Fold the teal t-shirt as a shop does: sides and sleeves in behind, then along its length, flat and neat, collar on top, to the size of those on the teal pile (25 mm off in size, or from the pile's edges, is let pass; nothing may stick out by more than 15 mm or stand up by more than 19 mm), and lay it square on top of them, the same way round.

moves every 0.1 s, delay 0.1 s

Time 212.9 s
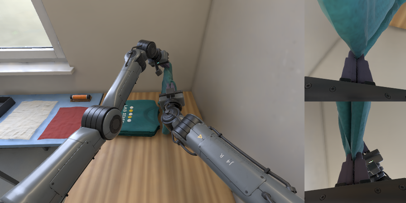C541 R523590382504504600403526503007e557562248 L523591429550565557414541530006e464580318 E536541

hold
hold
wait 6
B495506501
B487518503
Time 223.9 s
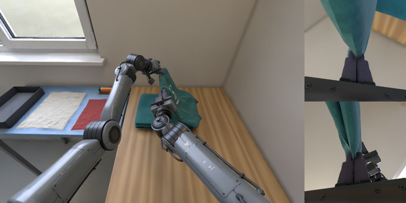C541 R515600382506504600412547503007e552572250 L516600429562555556423555531006e462595316 E536541

hold
R499500500
R499501500 L499501500
R500506500e500506500 L500505500e500506500
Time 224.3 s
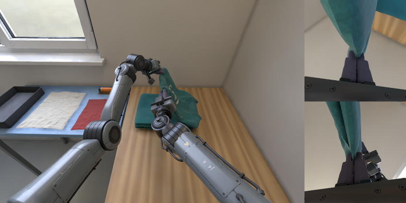C541 R515600382506504600412547503007e552572250 L517601429562555556423555531006e462595316 E536541

R500514500e500514500 L500514500e500514500
R499521500e500520500 L500521500e500520500
R499523499e500522500 L500524500e500522500
R500523500e500522500 L500523500e500522500
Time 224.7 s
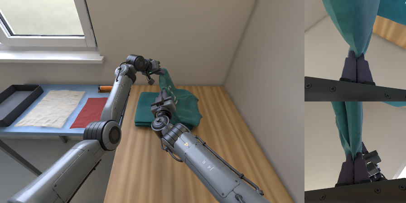C541 R515601382506504600412547503007e552572250 L517601429562555556423555531006e462595316 E536541

R501518500e501519500 L500518500e500520500
R500510500e501512500 L500510500e500513501
Le500505500
hold
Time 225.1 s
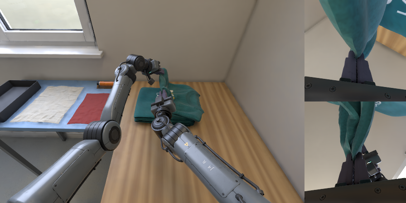C541 R515600382506504600412547503007e552572250 L517600429562555556423555531006e462594316 E536541

L500500501
hold
hold
hold
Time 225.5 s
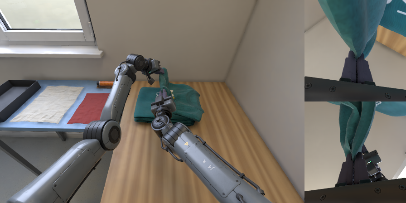C541 R515600382506504600412547503007e552572250 L517600429562555556423555531006e462594316 E536541

hold
hold
R497502500499500497500 L498502500500500498500
R494504500498500493500e495503502 L495504500500501496500
R491506500498501490500e493506501 L493506500499501494500
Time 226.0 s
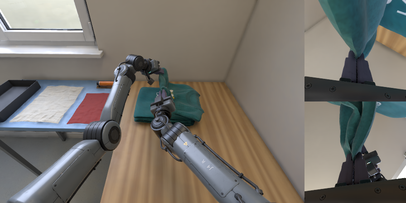C541 R514601382506505600414551503007e551572251 L516601429564553556424558531006e461595316 E536541

R489507500498501489500e491507501 L492507500499501493500
R489507500497501489500e491507501 L492508500499502492500
R490508500497501489500e491509501 L492508500499502492500
R491506500497500490500e494508500 L493506500500501493500
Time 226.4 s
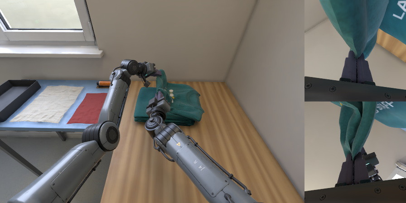C541 R509604382509507599424565502007e547575251 L512604429571546554432566532006e459598316 E536541

R494505500498500492500e496508500 L494505500500501495500
R497503500499500496500
hold
hold
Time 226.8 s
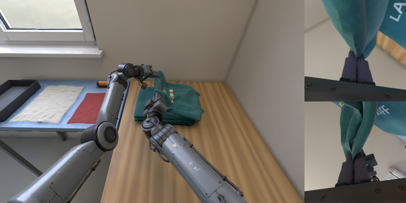C541 R507605382509509599429570500007e545577251 L510605429573543553436569533006e458599316 E536541

hold
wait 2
L500501500
R500500500500500499500 L499501500
L499501500
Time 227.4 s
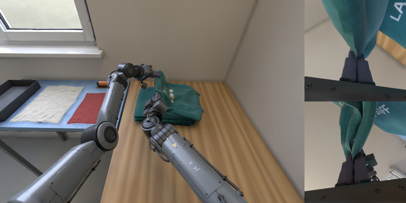C541 R507605382509509599429570500007e545577251 L511605429573543553436569533006e458599316 E536541

hold
hold
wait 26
B497504502
B492512506
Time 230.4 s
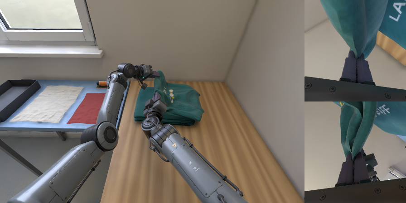C541 R508605382509509599429571500007e544577251 L510606429573543553436569533006e457599316 E536541

B487519509
B488518508
hold
hold
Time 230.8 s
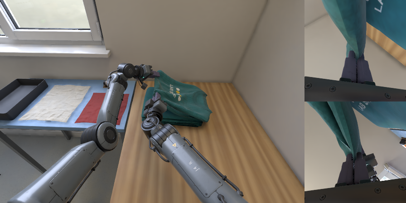C541 R507605382509509599429570500007e546577251 L510606429573543553435569533006e459599316 E536541

hold
hold
L496500501
hold
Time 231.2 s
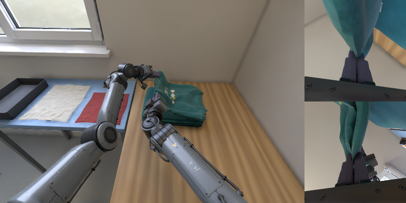C541 R508605382509509599429571501007e545577251 L511606429573543553436569533006e458599316 E536541

hold
hold
hold
hold
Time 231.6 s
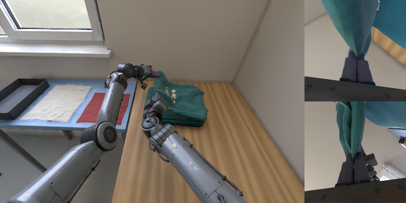C541 R508605382509509599429571501007e545577251 L510606429573543553436569533006e458599316 E536541

R499500500
hold
hold
hold
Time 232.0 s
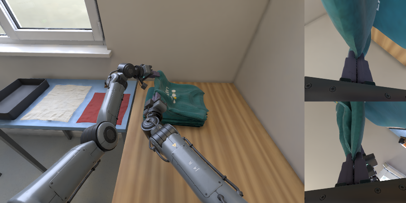C541 R507605382509509599429571500007e545577251 L510606429573543553436569533006e458599316 E536541

R500501500 L500501500
R500506500e500506500 L500506500e500506500
R500514500e500514500 L500514500e500514500
R500521499e500520500 L500521500e500520500
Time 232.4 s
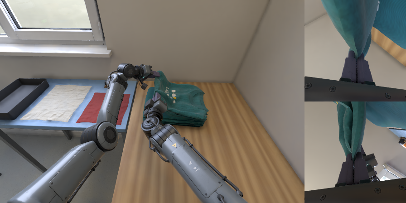C541 R508606382509509599429571501007e545579251 L510606429573543553436569533006e458600316 E536541

R499522499e500522500 L500522500e500522500
R500518500e500520500 L500519500e500520500
R500511501e500513500 L500511500e500513500
hold
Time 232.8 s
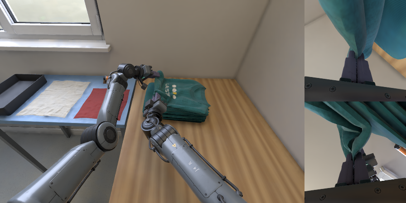C541 R508606382509509599429571500007e545578251 L510606429573543553436569532006e458599316 E536541

hold
hold
hold
R500501499
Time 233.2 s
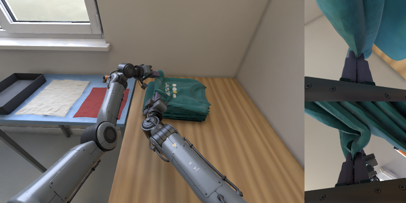C541 R507605382509509599429571501007e545578251 L510606429573543553436569533006e458599316 E536541

hold
hold
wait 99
R501500500 L501500500
R503500500 L503500500 B499502500
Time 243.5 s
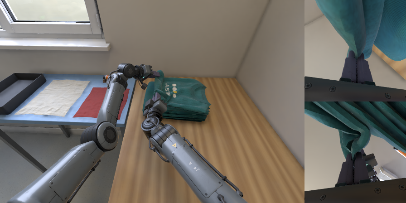C541 R508606382509509599429571501007e545578251 L510606429573543553436569533006e458599316 E536541

R505500500 L506500500 B497504500
R507500500 L507500500 B496506500
R509500499 L508500500 B495508500
R512500500 L511500500 B493509500
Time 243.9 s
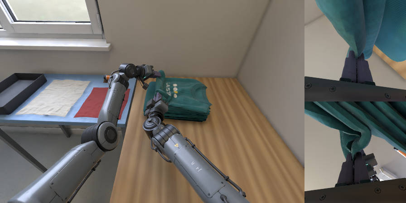C541 R510606382509509599429571501007e547577251 L513606429573543553436569532006e459598316 E536541

R513500500 L513500500 B492510500
R514500499 L514500499 B492511500
R515500499 L515500499 B492512500
R515500500 L516500500 B492513500
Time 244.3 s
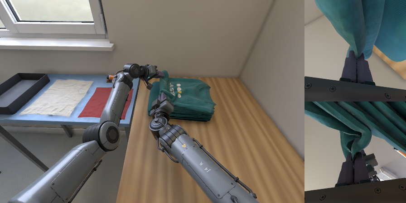C541 R516606382509509599429571500007e552577250 L519606429573543553436569533006e460597316 E536541

R515500500 L515500500 B492512500
R513500500 L514500500 B492511500
R513500499 L513499499 B492510500
R511500499 L511500499 B494509500
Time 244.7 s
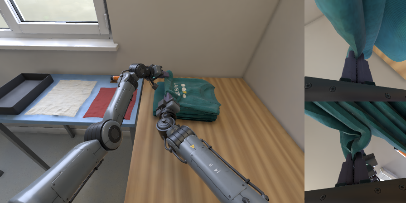C541 R523606382510509599429571501007e556576249 L526606429573543553436569533006e463594315 E536541

R509500500 L509500500 B495508500
R508500501 L507500501 B496506500
R505500500 L505500500 B497503500
hold
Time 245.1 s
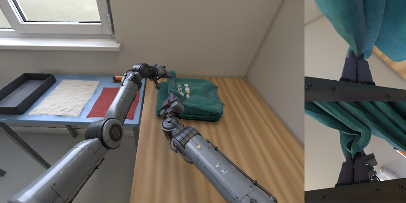C541 R526606382509509599429571501007e559576249 L529606429573543553436569533006e464593315 E536541

R502500499
hold
L500499501
hold
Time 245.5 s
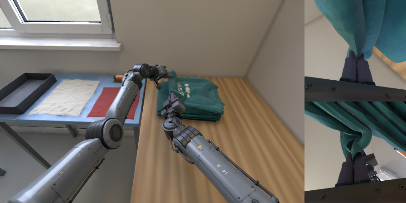C541 R527606382509509599429571501007e559576248 L529606429573543553436569533006e464593316 E536541

hold
hold
hold
hold
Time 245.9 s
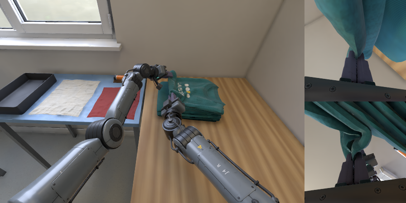C541 R527606382509509599429571501007e559576249 L529606429573543553436569533006e464593316 E536541

R498501500499500497500 L498501500500500499500
R495502500498500495500 L497502500500501498500
R493503500498500493500 L496503500
R493504501498500492500 L494503501499501498500
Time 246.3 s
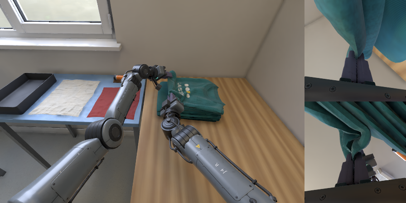C541 R525606382510510599434575499007e557576249 L528607429574542552437570533006e463593316 E536541

R493505501497501491500 L494505501499501497500
R492506500496500490500 L494505501500501497500
R492506500496499489500 L493506500500501497500
R493506500496499489500 L493507501499500497500
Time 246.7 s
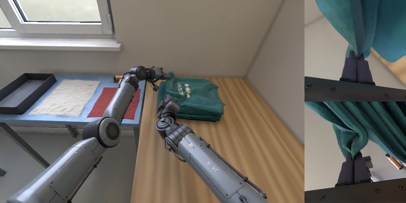C541 R522609382512513598446584495007e553575250 L525609429577539551441573534006e461594316 E536541

R492507500496499489500 L494507501499500497500
R493507501496498489500e493503501 L493507501499500496500
R493507501496498489500e495506501 L493508501499500496500
R495508500496498489500e497507500 L495508500500500497500
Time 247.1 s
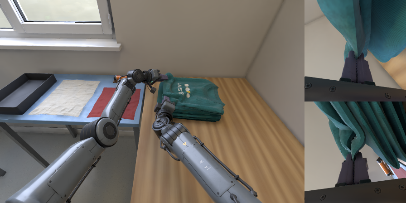C541 R518612383512517598461591489007e549576251 L522612430579536550445577533006e458595317 E536541

R496508500496498490500 L496507500500500497500
R497507500497499492500 L496506500
R496507500498498493500e497503500 L497507500500500498500
R497504500498498494500e499504500 L497505501500500498500
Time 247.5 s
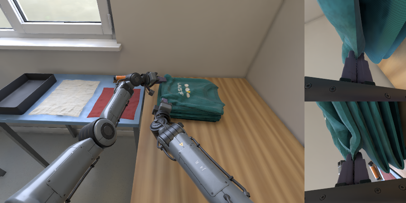C541 R516615383511520597474595484007e547578251 L521615430580533551447579533006e457597317 E536541

R500503500498500496500e498502500
L500501500
hold
hold
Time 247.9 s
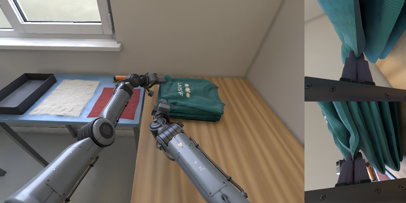C541 R516616383512521597477596482007e547578251 L520616430580532550448579533006e456596317 E536541

R500500499
L500500500
R500500500
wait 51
R499501500500499499500 L499501500
R497502499500499498500 L498502501499500499500
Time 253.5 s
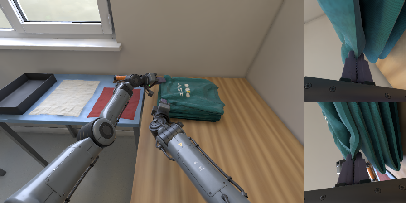C541 R516616383512521597477596482007e547578251 L520616430580532550448579533006e456596317 E536541

R496503499500499497500 L497503501499500498500
R495504499500499497500e497505501 L496503501
R496504499499499497500e499505500 L496504501500500499500
R496504499499499496500e498505500 L496504501500500498500
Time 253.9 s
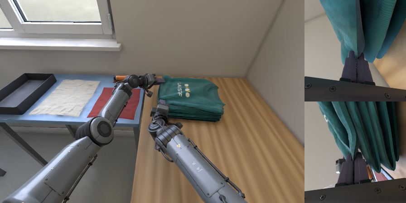C541 R514617382511521597482597481007e546580251 L519618430581531550450580532006e454596318 E536541

R497503500 L496503501
R496503500500500498500 L497502501
hold
L500501500
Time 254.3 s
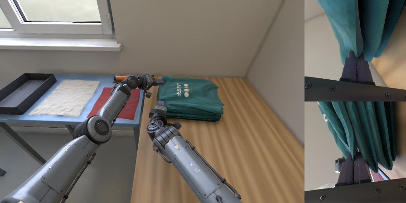C541 R513619382512520597485597481007e544581251 L517618431581530550451581532006e452595318 E536541

hold
hold
L500500500
hold
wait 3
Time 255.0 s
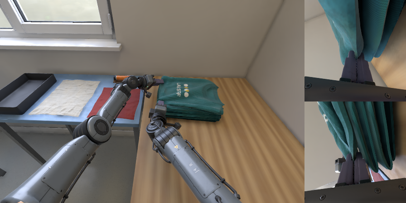C541 R513619382512520597485597481007e544581251 L517619431581530550451581532006e452595318 E536541

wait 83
R500500498 L500500499
R500500496 L499500498
R500500496 L499501497
R499501496 L499500496
R499501496 L499500496
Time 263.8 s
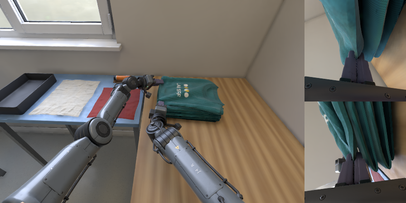C541 R513618381512520597485597481007e546580251 L517619430581530550451581532006e453597318 E536541

R500500496 L499500497
R500500497
hold
hold
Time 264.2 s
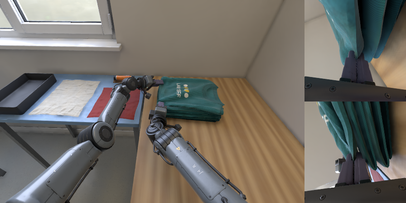C541 R513619380512520597485597481007e548580251 L517619429581530550451581532006e455600316 E536541

hold
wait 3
L500500500500500500518
L500499500
hold
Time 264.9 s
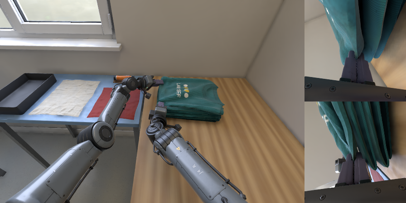C541 R513619380512520597485597481007e548580251 L517618429581530550451581532006e455600316 E536541

L500499500
L500498500
L499498500
L497498499
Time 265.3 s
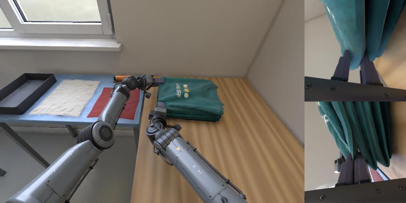C541 R513619380512520597485597481007e548580251 L517618429581530550451581532024e455600316 E536541

L495498497
L494498496
L492498496
L490499496
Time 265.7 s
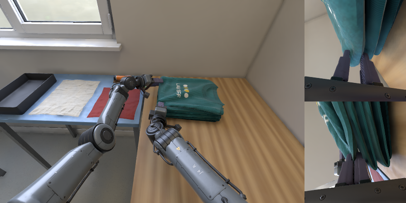C541 R513619380512520597485597481007e548580251 L514617428581530550451581532024e455603315 E536541

L489499496
L489499495
L488500495
L488500495
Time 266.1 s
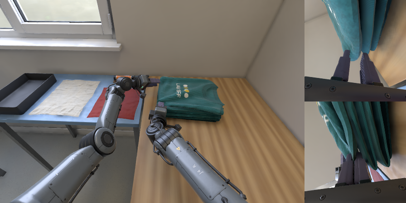C541 R513619380512520597485597481007e548580251 L509616426581530550451581532024e455606314 E536541

L489498495
L490497494
L491496495
L492494496
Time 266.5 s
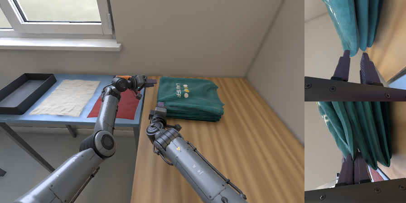C541 R513619380512520597485597481007e548580251 L504615423581530550451581532024e455609313 E536541

L492493496
L493492496
L494492496
L495493497
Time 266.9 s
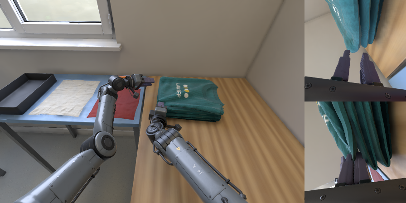C541 R513619380512520597485597481007e548580251 L501612422581530550451581532024e456609312 E536541

L497494498
L498496498
hold
hold
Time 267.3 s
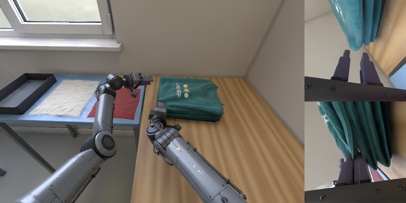C541 R513619380512520597485597481007e548580251 L500610421581530550451581532024e456609312 E536541

hold
R500500500500499500510
R500499499
R500498499
R500498499
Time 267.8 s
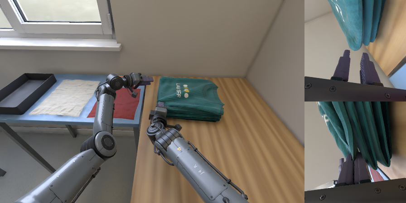C541 R513618380511520597485597481010e548580251 L500610421581530550451581532024e456609312 E536541

R500498499
R500498498
R500499496
R500499493
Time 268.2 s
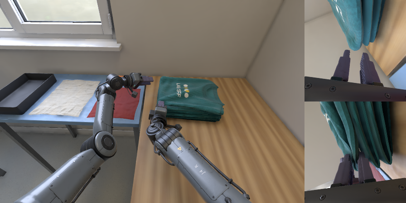C541 R513618379511520597485597481017e549579251 L500610421581530550451581532024e456609312 E536541

R500499491
R500499490
R500500489
R500500488
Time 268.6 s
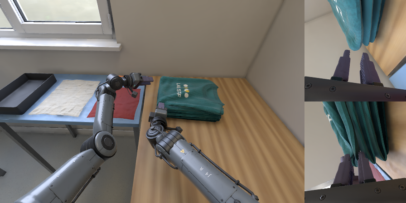C541 R513617374511520597485597481017e555577250 L500610421581530550451581532024e456609312 E536541

R499500487
R499500487
R500500486
R500499486
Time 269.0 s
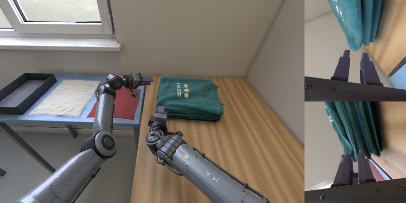C541 R512617368511520597485597481017e560576248 L500610421581530550451581532024e456609312 E536541

R500498487
R500496488
R501495489
R502494490
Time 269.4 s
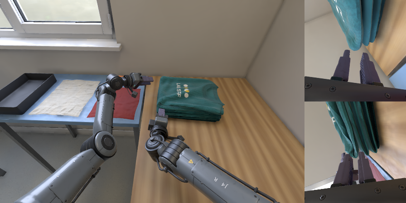C541 R513616363511520597485597481017e564575247 L500610421581530550451581532024e456609312 E536541

R503494490
R503493491
R502494493
R502495495
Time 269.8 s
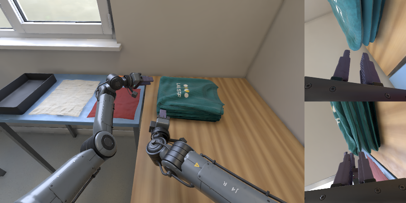C541 R514613359511520597485597481017e569573245 L500610421581530550451581532024e456609312 E536541

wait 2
R500500500
hold
L500499500500500500540
L500495499499500501540
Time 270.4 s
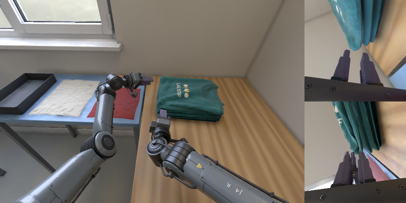C541 R514612358511520597485597481017e569572245 L500610421581530550451581532024e456609312 E536541

L500491497499500503540
L501488496499499504540
L501487495499499505540
L502486494498500505538
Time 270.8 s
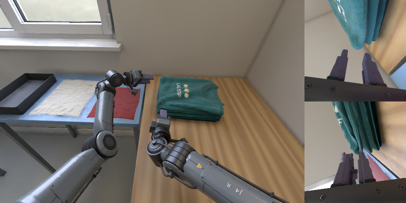C541 R514612358511520597485597481017e570572245 L500606419579534550447579530039e457608312 E536541

L502486493498500505500
L502485493498499506500
L502485493498499506500
L504485492498499506500
